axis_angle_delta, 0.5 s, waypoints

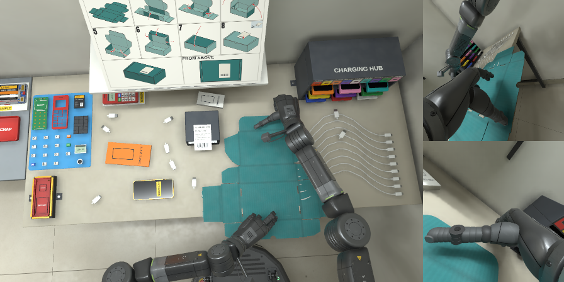R 797 -140 844, 37 3 -93, 93 7 37, 35, tips 110 -15 64, 20 34 106, 6 36 100, -10 33 97, -21 37 93. L 366 -38 851, 19 -28 -94, -53 78 -34, 96, tips 15 12 123, 24 -106 124, 6 -106 125, -10 -40 66, -21 -39 60. Base. Camera 421 124 1984, 22 -1 -98, -6 -100 0

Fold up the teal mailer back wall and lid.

right position: 0.0 0.0 -0.4; rotation: -0.57 -0.68 -0.46 0.1; gripper: 2.7; thumb: 0.8 0.8 -1.8; index: 0.0 -0.1 -0.3; middle: 0.0 0.0 0.0; ring: 0.0 0.0 0.0; little: 0.3 0.0 -0.3
left position: 0.0 0.1 -1.2; rotation: -0.34 0.55 0.77 0.1; thumb: 0.0 0.0 0.0; index: -0.1 0.0 0.0; middle: 0.0 0.0 0.0; ring: 0.0 0.0 0.0; little: 0.0 0.0 0.0
base: 0.0 0.0 0.0
